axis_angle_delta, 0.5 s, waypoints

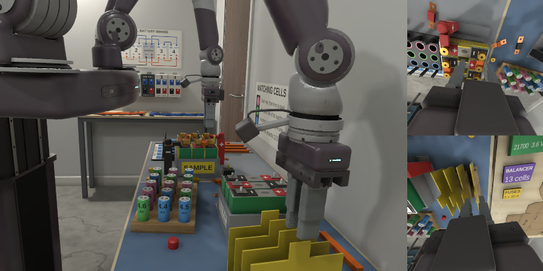R 483 -284 147, -1 0 -100, 28 -96 0, 20. L 330 318 179, 0 -1 -100, 16 -99 1, 46. Base. Camera 360 -661 349, -5 98 -21, 100 6 3

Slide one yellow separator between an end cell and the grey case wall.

right position: 0.0 0.0 0.0
left position: -0.8 2.1 0.0; rotation: 0.93 0.34 -0.11 0.7
base: 0.0 0.0 0.0
